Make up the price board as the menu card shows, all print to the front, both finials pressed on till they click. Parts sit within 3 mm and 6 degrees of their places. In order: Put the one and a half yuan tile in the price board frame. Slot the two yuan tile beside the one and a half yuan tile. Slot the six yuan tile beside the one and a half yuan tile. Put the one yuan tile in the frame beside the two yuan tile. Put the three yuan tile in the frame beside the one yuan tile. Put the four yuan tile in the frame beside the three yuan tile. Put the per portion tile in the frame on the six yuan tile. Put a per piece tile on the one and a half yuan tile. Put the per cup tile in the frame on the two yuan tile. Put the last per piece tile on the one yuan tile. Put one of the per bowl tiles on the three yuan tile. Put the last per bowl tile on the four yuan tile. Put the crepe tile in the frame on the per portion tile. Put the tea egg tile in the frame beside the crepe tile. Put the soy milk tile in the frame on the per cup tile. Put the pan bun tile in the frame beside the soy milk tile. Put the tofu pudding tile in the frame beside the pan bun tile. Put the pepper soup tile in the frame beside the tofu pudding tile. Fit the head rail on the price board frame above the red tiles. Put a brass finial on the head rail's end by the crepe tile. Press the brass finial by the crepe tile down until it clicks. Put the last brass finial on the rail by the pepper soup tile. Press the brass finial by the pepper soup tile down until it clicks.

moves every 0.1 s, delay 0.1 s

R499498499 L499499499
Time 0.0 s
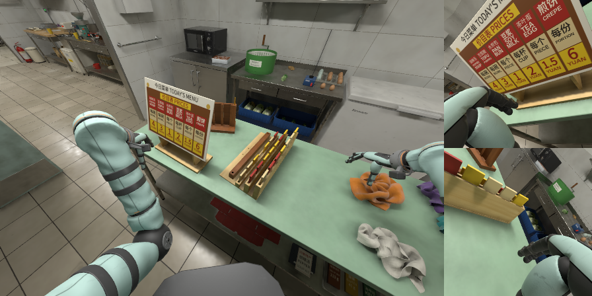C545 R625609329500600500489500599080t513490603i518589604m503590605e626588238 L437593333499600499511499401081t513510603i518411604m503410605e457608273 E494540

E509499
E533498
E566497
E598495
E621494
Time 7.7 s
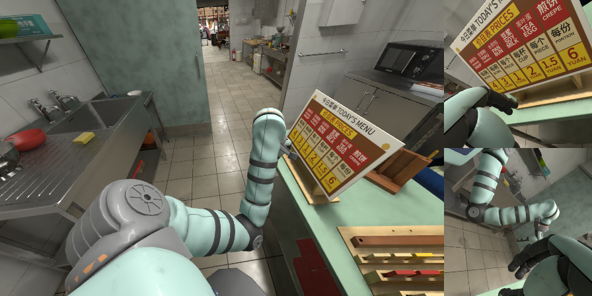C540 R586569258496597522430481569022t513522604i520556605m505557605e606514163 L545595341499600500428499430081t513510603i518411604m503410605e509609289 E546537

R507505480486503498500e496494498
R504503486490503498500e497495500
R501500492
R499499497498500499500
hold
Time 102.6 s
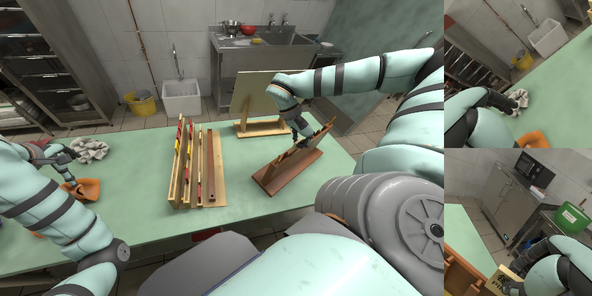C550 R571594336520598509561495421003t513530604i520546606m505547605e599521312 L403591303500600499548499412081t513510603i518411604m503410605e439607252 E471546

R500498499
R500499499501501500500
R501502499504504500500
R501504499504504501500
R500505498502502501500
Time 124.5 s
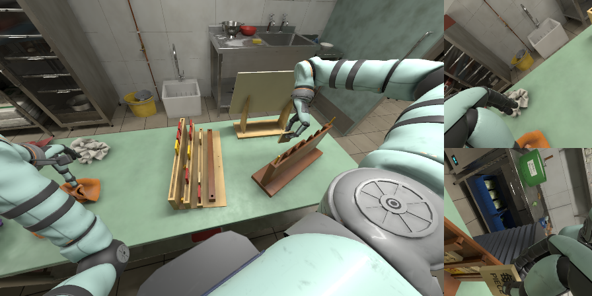C550 R565590342462592485525495403003t513531604i520547605m505547605e604528309 L402591303500600499548499412081t513510603i518411604m503410605e438607252 E471546

R557502509499477498500
R550504517499480498500t502512496m500495498e490500511
R541506522500484498500e484499517
R527505521500490498500e484502517
R514503516500495499500
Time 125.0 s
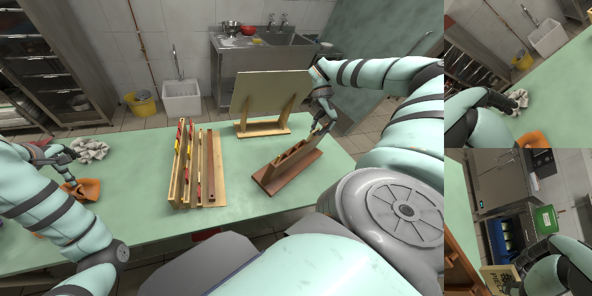C550 R593593351471591472558493419003t513531604i520547605m505547605e600528313 L402591303500600499548499412081t513510603i518411604m503410605e438607252 E471546

R505501508
hold
R500498498501500499500
hold
hold
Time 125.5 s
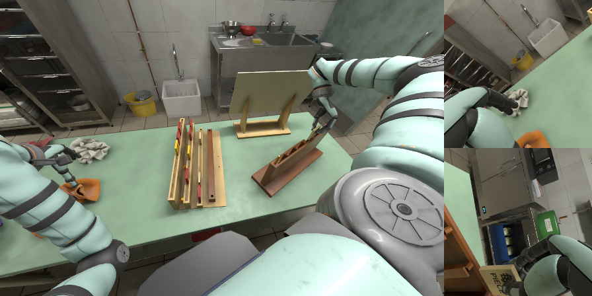C550 R594593353472592472559493419003t513531604i520547605m505547605e598529315 L402591303500600499548499412081t513510603i518411604m503410605e438607252 E471546

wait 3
R499498499
hold
R499498498
hold
hold
R500504498501500502500
R501510497502501504500
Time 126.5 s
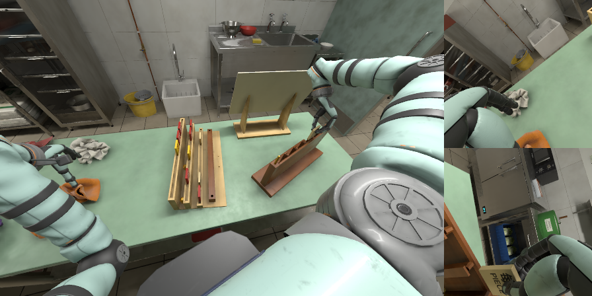C550 R594593353472592472559493420003t513531604i520547605m505547605e598529315 L402591303500600499548499412081t513510603i518411604m503410605e438607252 E471546

R501512497502501503500
R500513498
R499513498
R499511498
R499506499
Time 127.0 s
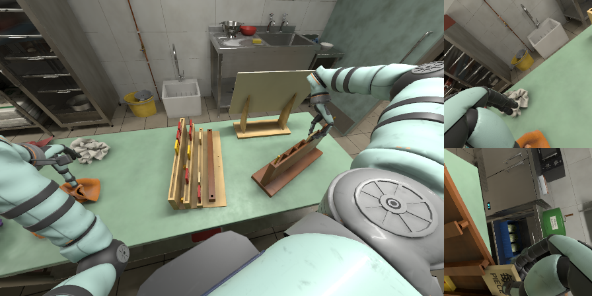C550 R594602353468591474559497419003t513531604i520547605m505547605e599533316 L402591303500600499548499412081t513510603i518411604m503410605e438607252 E471546

hold
R500498498
hold
hold
hold
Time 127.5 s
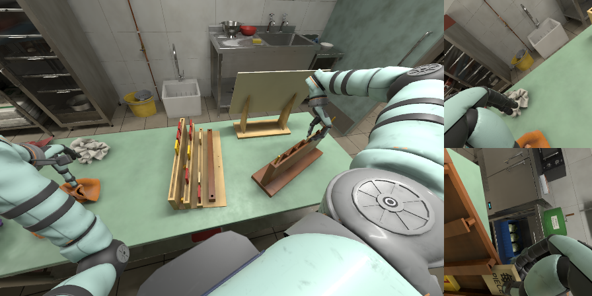C550 R594603353468591474558497419003t513531604i520547605m505547605e599533316 L402591303500600499548499412081t513510603i518411604m503410605e438607252 E471546

Rt501506498i499496499m500497499
R500496499t501500500i500499500m500499500
R500495498t500499500i500501500m500501500
R499495498t500499500i500502500m500502500
R499492498t500498500i500502500m500503500
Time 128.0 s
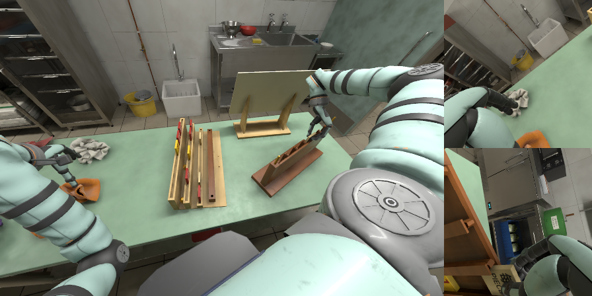C550 R594602353468591474558497419006t513529605i520548606m506548605e599533316 L402591303500600499548499412081t513510603i518411604m503410605e438607252 E471546

R499489497t500498500i500503500m500503500
R497487492500501500500t500493500i500508500m500507500
R491486484500503500500
R476489474500509499500
R460494467500516498500
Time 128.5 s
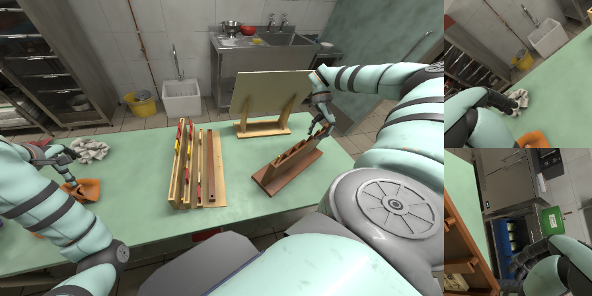C550 R591597348468592476555497417020t513523605i520556606m506556605e604529310 L402591303500600499548499412081t513510603i518411604m503410605e438607252 E471546

R449496472499522498500
R444496482499526498500
R442497490498529498500
R442498495498529499500
R443498499498529499500
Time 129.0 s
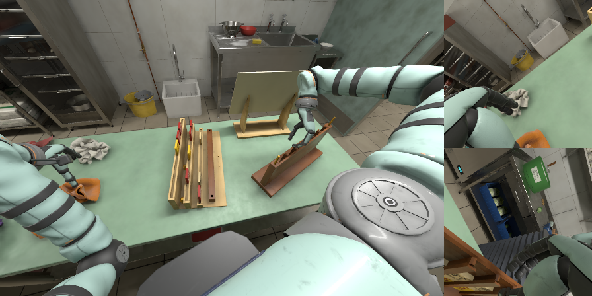C550 R565596339466593488519495402022t513522605i520557606m506557605e606529308 L402591303500600499548499412081t513510603i518411604m503410605e438607252 E471546

R443498501498530499500
R443499504498530499500
R443501507497530499500e486502515
R443503510497530499500
R444503512498530500500
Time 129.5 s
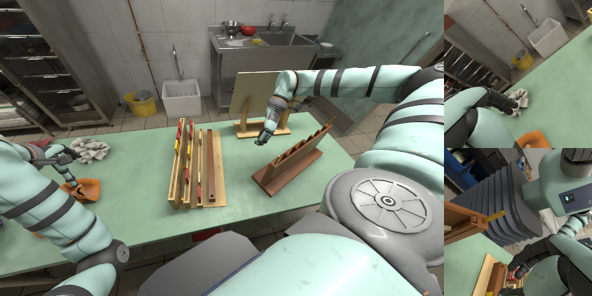C550 R535597341468595503465491407022t513522605i520557606m506557605e600531314 L402591303500600499548499412081t513510603i518411604m503410605e438607252 E471546

R445505514498529500500
R446507515497529500500
R447509518497529501500
R447511521498529501500
R450515525498528501500
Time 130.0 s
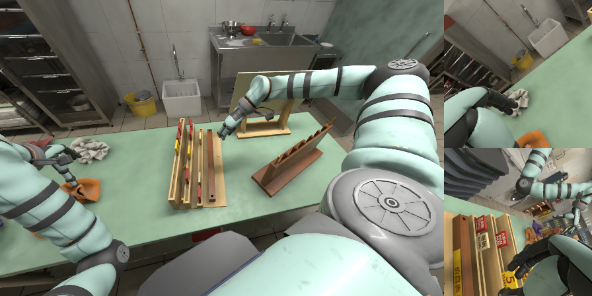C550 R505601350475596512422488439022t513522605i520557606m506557605e589534324 L403591303500600499548499412081t513510603i518411604m503410605e438607252 E471546

R453520527498527501500
R458525531499525502500
R465529534499522502500
R476534535500516501500
R486534532501511501500
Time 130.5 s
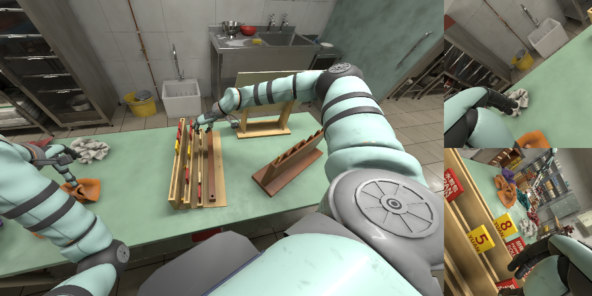C550 R481616369482597517402485485022t513522605i520557606m506557605e565545335 L403591303500600499548499412081t513510603i518411604m503410605e439607252 E471546

R495526523501507501500
R500516514
R501507506
hold
hold
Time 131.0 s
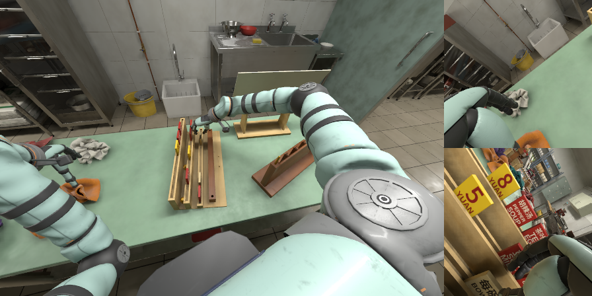C550 R479627378483597519402484492022t513522605i520557606m506557605e561553335 L403591303500600499548499412081t513510603i518411604m503410605e439607252 E471546

hold
R498510499501500499500t500504500i500496500m500497500
R498520498t500506500i500493500m500494500
R499518498501500499500t500506500
R499511498t500506500i500493500m500494500
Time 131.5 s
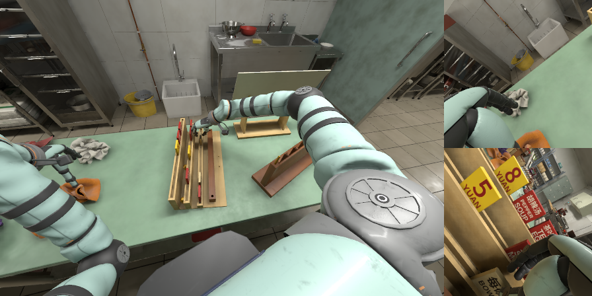C550 R478632378484597520401485492014t513526605i520552606m506553606e559558335 L403592303500600499548499412081t513510603i518411604m503410605e439607252 E471546

R500504499t500505500i500493500m500494500
Rt499505500i499493500m500494500
Rt500501499m500498499
Rt500507498i499496498m500498498
Rt501512495i499495497m499496497
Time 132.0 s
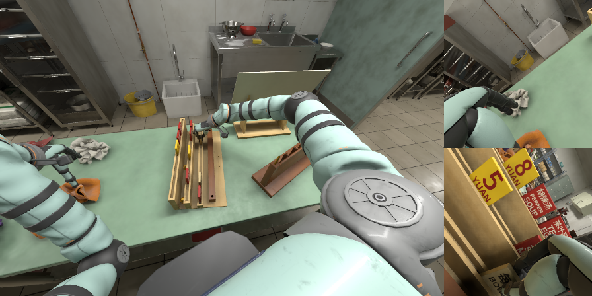C550 R478635379484597520401485492005t513528605i520546607m506547606e558559335 L403591303500600499548499412081t513510603i518411604m503410605e439607252 E471546

R500493499t502515495i499494497m499495498
R500487496
R501483485500498500500
R505480474500496500500i498493497m500494497
R517477465500490499500
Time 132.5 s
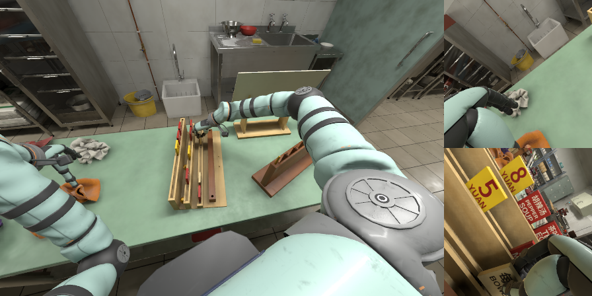C550 R479631376484597520401485491003t513531604i521546606m505547606e561555335 L403592303500600499548499412081t513510603i518411604m503410605e439607252 E471546

R530474461499483499500
R540473464499479499500
R547473469499476499500
R550473474499474499500
R551474478499473499500
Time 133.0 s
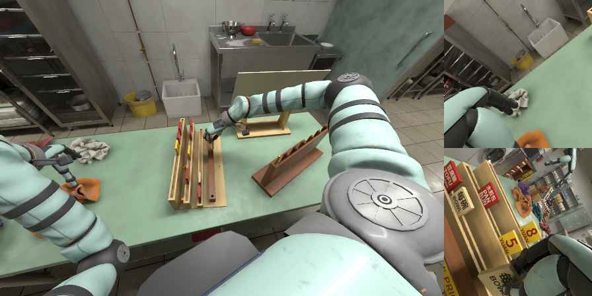C550 R498616356479597514411487457003t513531604i521546605m506547605e584542328 L403591303500600499548499412081t513510603i518411604m503410605e439607252 E471546

R552476481499473499500
R553476483499473499500
R554477486500472499500
R555478488500472499500
R556478489499472498500
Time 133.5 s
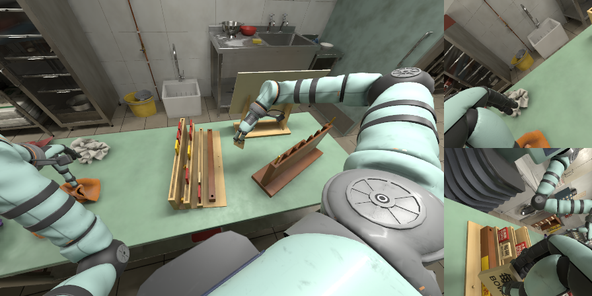C550 R528604347475597504443489419003t513531604i521546605m506547605e597535318 L403591303500600499548499412081t513510603i518411604m503410605e438607252 E471546

R556479491500472498500
R556480494500472498500
R557481496500472498500
R557483497500472499500
R557484499500472499500
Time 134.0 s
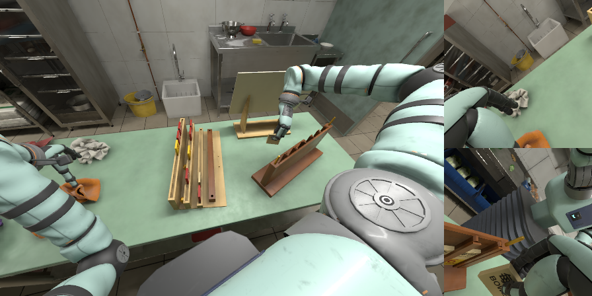C550 R559594344477597493491490401003t513531604i521546605m506547605e603530311 L402591303500600499548499412081t513510603i518411604m503410605e438607252 E471546

R557485503500472498500
R557488506500472498500
R557492511500473499500
R555496517501474499500
R547504525501478498500e487499513
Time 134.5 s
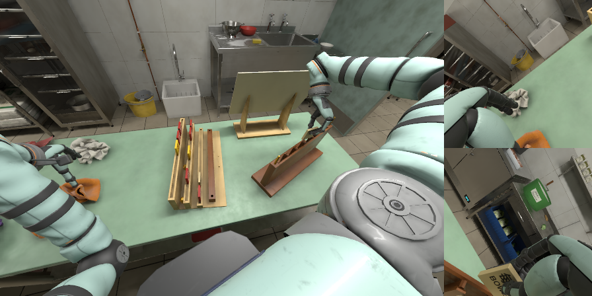C550 R591588348483597484541492409003t513530604i521546605m506547605e604528309 L402591303500600499548499412081t513510603i518411604m503410605e438607252 E471546

R537510529500483498500
R522510525501490499500
R510508517501496499500
R503503508
hold
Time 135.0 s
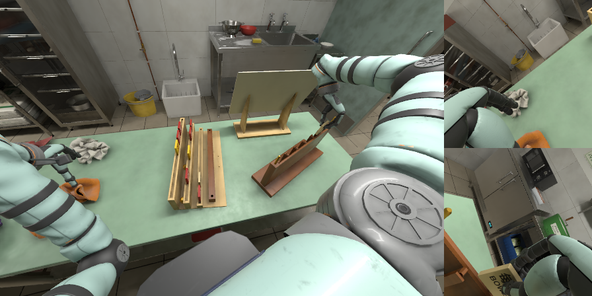C550 R605593360487597480558491419003t513530604i521546605m506547605e597530316 L402591303500600499548499412081t513510603i518411604m503410605e439607252 E471546

hold
R500498498
R500499499
R501502500498502501500
R502505500497505503500
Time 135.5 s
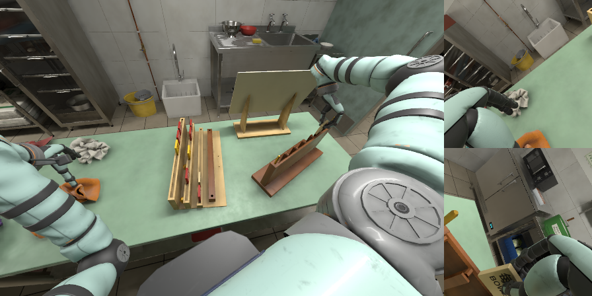C550 R605594361488597480558491419003t513530604i521546605m506547605e596531318 L402591303500600499548499412081t513510603i518411604m503410605e438607252 E471546

R501506500
R500506499
R500508498500500500500
R500511498
R499511498
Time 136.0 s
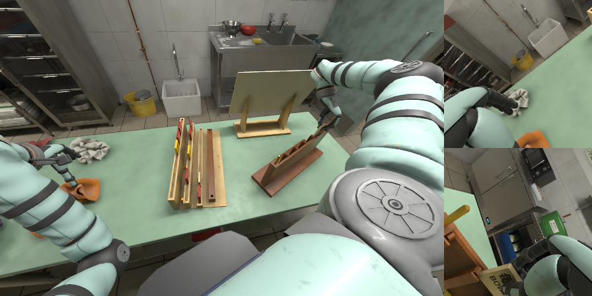C550 R606599361484596478555490417003t513530604i521546605m506547605e594535320 L402591303500600499548499412081t513510603i518411604m503410605e439607252 E471546

R499509499
R500505499
hold
hold
hold
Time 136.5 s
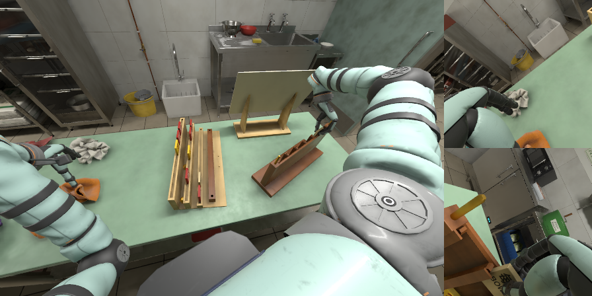C550 R606603361484596478555490417003t513530604i521546605m506547605e594536321 L402591303500600499548499412081t513510603i518411604m503410605e439607252 E471546

hold
Rt502507498i499497499m500497499
R499497498t501500500i500499500m500499500
R499496498t500499500i500501500m500501500
Rt500499500i500502500m500502500
R500496498t500499500i500502500m500503500
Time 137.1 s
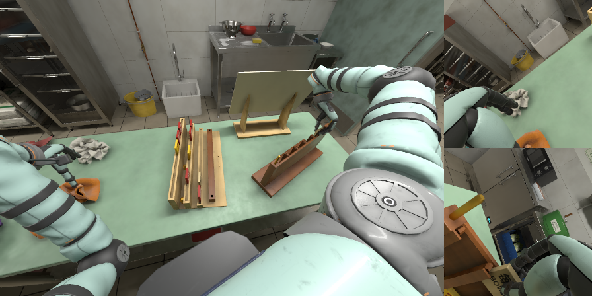C550 R605603361484596478555490417006t513528605i521546606m506547605e594536321 L402591303500600499548499412081t513510603i518411604m503410605e439607252 E471546

R500495498t500498500i500503500m500503500
R499492498t500493500i500509500m500507500
R499489497t500494500i499508500
R501486491500501500500
R500485482500503500500
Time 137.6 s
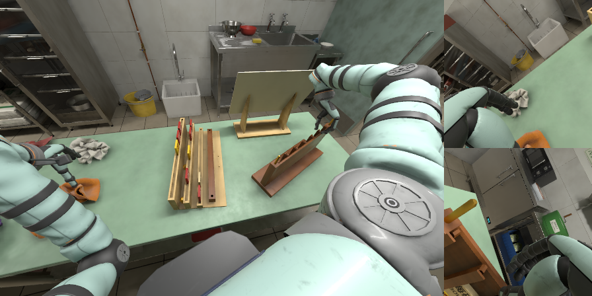C550 R606599360484596479555491417020t513522605i521555606m506555605e596533319 L402591303500600499548499412081t513510603i518411604m503410605e439607252 E471546

R490486465501509498500m499501500
R479488451501515497500
R468488450500520496500
R458488456500524495500
R452488462500526495500
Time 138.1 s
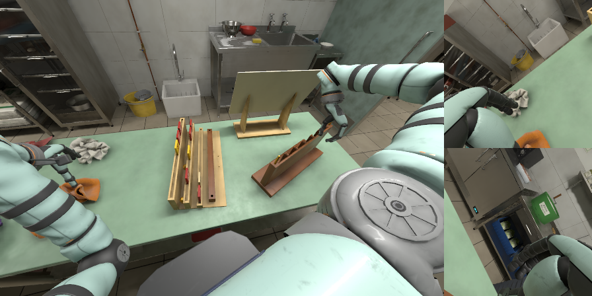C550 R595593341486598485532490406022t513522605i520556606m505556605e609527302 L402591303500600499548499412081t513510603i518411604m503410605e438607252 E471546

R449489467499526496500
R448490470498527496500
R447491472498527496500
R446492474497527496500
R444494476497527496500
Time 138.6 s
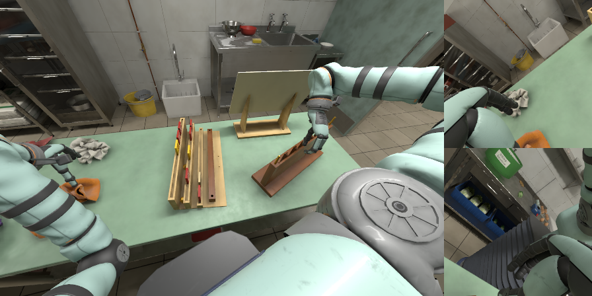C550 R567588324491599490483489402022t513522605i520556606m505557605e612526296 L402591303500600499548499412081t513510603i518411604m503410605e438607252 E471546

R443496478496528496500
R442497480496528497500
R442499483496527497500
R442502485495527498500
R442505487495528498500e484499522
